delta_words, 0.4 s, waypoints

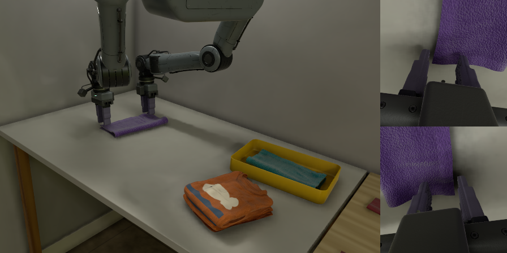R -149 577 1462, 8 99 -10, -63 13 76, 40. L -313 579 1327, 8 99 -10, 64 -13 -76, 40. Base. Camera 612, 2 40 92, 100 -6 0

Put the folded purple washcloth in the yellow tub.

R right 1 down 17 near 1 tipaway 0 L right 1 down 15 tipaway 0 B500500500
